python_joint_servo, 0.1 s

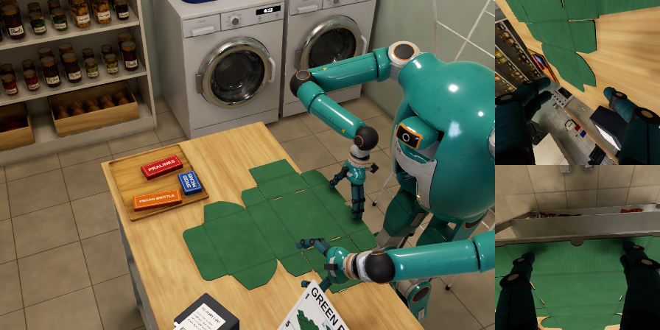R joints 83 37 -78 124 66 -89 15, 338 -30 875, 18 1 -98, 1 100 1, 126, tips 0 -75 146, 12 74 147, -12 74 146. L joints 76 68 -76 79 142 -37 -100, 614 201 957, 38 -72 -58, 28 69 -67, 80, tips 0 49 145, 12 -48 146, -12 -48 146. Torso joints 478. Base. Camera 1112 927 2044, -32 -69 -65, -91 41 0
right.servo_j([1.445, 0.647, -1.367, 2.161, 1.160, -1.552, 0.259])
right.gripper.move(0.126)
right.move_thumb(0.000, -0.075, 0.146)
right.move_index(0.012, 0.074, 0.147)
right.move_middle(-0.012, 0.074, 0.146)
left.servo_j([1.326, 1.181, -1.331, 1.373, 2.476, -0.649, -1.752])
left.gripper.move(0.080)
left.move_thumb(0.000, 0.049, 0.145)
left.move_index(0.012, -0.048, 0.146)
left.move_middle(-0.012, -0.048, 0.146)
torso.move(0.478)
base.move(0.000, 0.000, 0.000)

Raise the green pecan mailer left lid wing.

right.servo_j([1.427, 0.641, -1.385, 2.151, 1.129, -1.540, 0.257])
right.move_index(0.012, 0.073, 0.146)
left.servo_j([1.203, 1.083, -1.167, 1.239, 2.473, -0.701, -1.993])
